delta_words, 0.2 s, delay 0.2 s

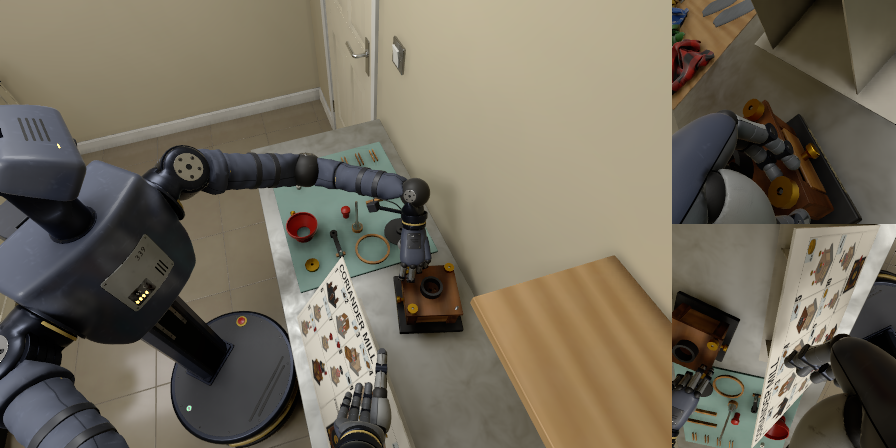R 24 643 148, 17 24 96, -9 97 -23, 96, tips 15 -12 123, 21 106 124, 4 106 125, -13 107 122, -28 104 102. L 123 909 483, -1 100 2, 2 -2 100, 31, tips 15 -24 124, 27 -71 126, 6 -69 125, -10 -40 66, -22 -39 60. Base. Camera 1019, -6 82 57, 100 7 0

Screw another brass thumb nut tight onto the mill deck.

R right 2 down 2 near 2 tipaway 0t500500500r500500500 L right 6 up 2 near 2 tipnear 1 ccw 22 tipright 1 close 1t500500500i496502499m501499501r500500500l500500500 B500500499
